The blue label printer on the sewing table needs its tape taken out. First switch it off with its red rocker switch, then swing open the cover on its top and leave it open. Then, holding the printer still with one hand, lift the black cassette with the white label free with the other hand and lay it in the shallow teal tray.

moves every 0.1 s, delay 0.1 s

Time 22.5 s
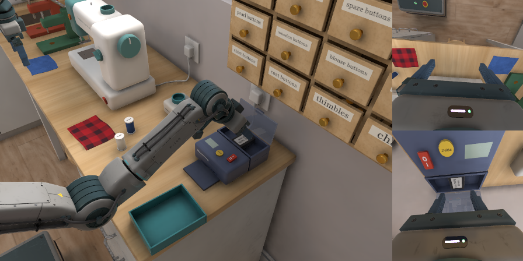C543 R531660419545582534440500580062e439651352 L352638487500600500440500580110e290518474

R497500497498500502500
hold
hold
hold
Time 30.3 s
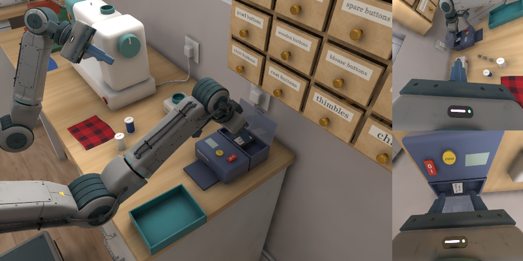C543 R530661418541586531440500580062e439650353 L442619448585546476448570451000e356670429

L560500485490496507500
L559506485490498507500
L557513485490499507500
L555517485490500506500
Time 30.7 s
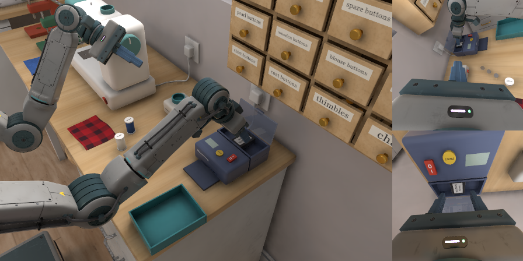C543 R530661418541586531440500580062e439650352 L463619443582550473445558440000e371660420

L552521484489501506500
L549525483489501505500
L545528483488501505500
L542530483488501504500
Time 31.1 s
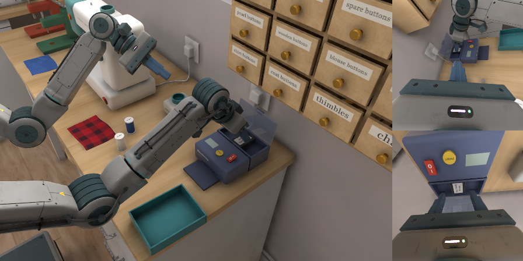C543 R530661418541586531440500580062e439650352 L482627437578552465440546434000e377653417

L539533483486500505500
L536535483486500504500
L532538484485499505500
L529539485485498505500
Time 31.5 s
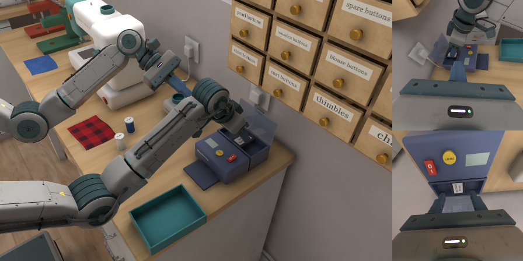C543 R530661418541586531440500580062e439650352 L496638430574550456437531429000e381648418

L526540486484496505500
L522541488484495506500
L518539490485495506500
L513535493486495505500
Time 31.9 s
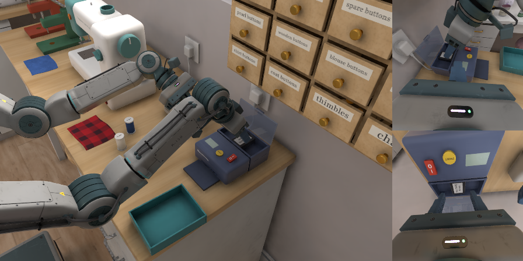C543 R530661418541586531440500580062e439650352 L506652425573547450438513423000e383645419

L508527497490495504500
L504518499493496503500
L501509500
hold
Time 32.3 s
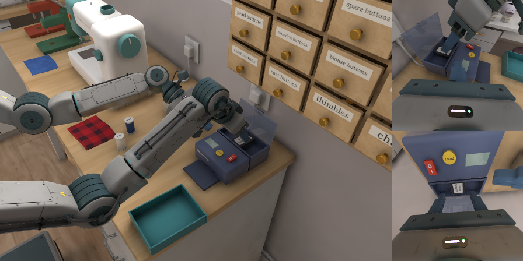C543 R530661418541586531440500580062e439650352 L510662423573544448442501419000e384643420

hold
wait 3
L498498501
L497497501
hold
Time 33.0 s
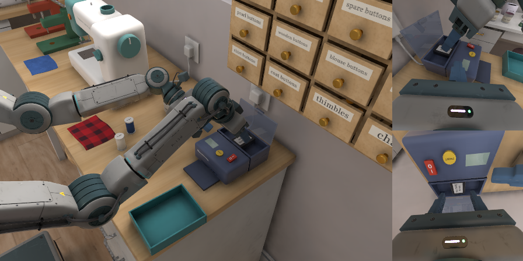C543 R530661417541586531440500580062e439650352 L510662423573544448442500419000e384642421

L498498501
hold
hold
hold
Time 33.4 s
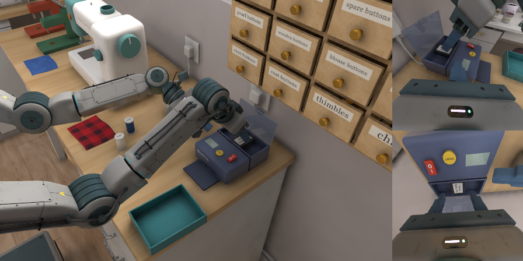C543 R530661418541586531440500580062e439650352 L509662424573544448442500419000e384642421

R501503502 L501500498
R504508503500500501500 L504502496
R507515506 L508504493
R510518507499500501500 L510506493
R509519507 L509507493
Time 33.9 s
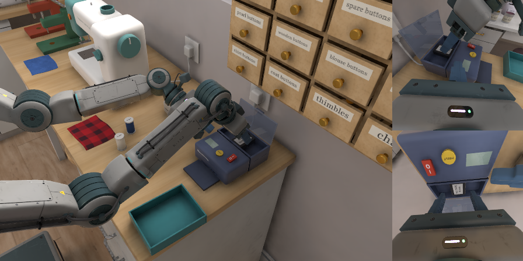C543 R531664418540586531440500580062e440649353 L511663423573544448442500419000e385640421

R506516506 L506507496
R503513504 L502506498
R502510503 L499505499
R501506501 L498505500
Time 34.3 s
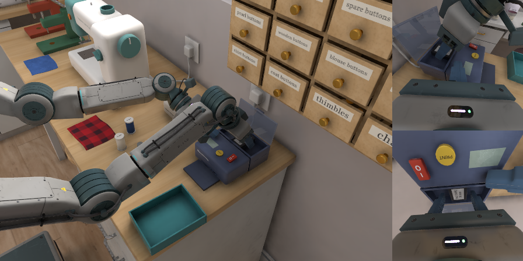C543 R534671421540587530440500580062e441647354 L514666421573544448442500419000e387635422

L497507500
R500500500 L497508500
hold
R500499501500500500460
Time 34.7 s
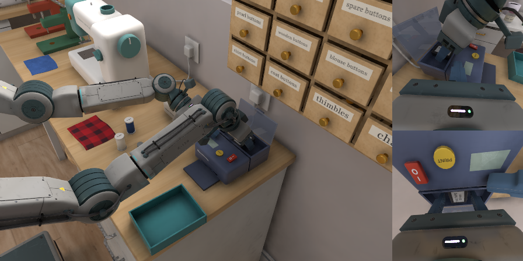C543 R535672421540586530440500580062e441647354 L514666421574543448442501419000e388635423

R500500501500500500460
R500500500500500501460
hold
hold
R500500500500500500460
